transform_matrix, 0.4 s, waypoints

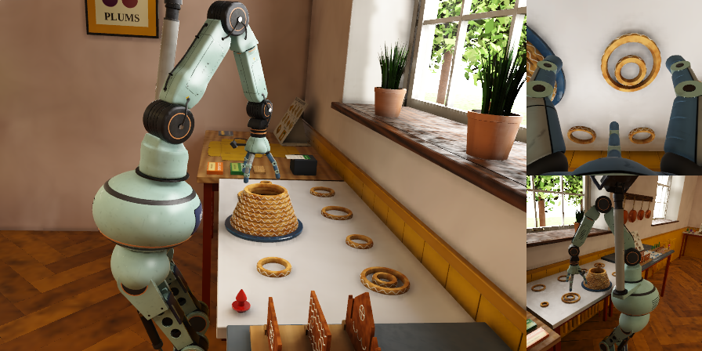R 276 240 904, 0 -1 -100, 51 86 -1, 142, tips 0 -82 146, 71 41 146, -72 41 146. Base. Camera 134 -1335 1359, 10 96 -28, 99 -9 5
matrix: -0.861 0.508 -0.002 0.276 0.508 0.861 -0.012 0.240 -0.004 -0.011 -1.000 0.904; gripper: 0.142; thumb: 0.000 -0.082 0.146; index: 0.071 0.041 0.146; middle: -0.072 0.041 0.146
base: 0.000 0.000 0.000

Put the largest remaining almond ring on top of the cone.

matrix: -0.862 0.508 -0.001 0.274 0.508 0.862 -0.001 0.276 0.001 -0.002 -1.000 0.851; thumb: 0.000 -0.083 0.146; index: 0.072 0.040 0.147; middle: -0.072 0.041 0.147
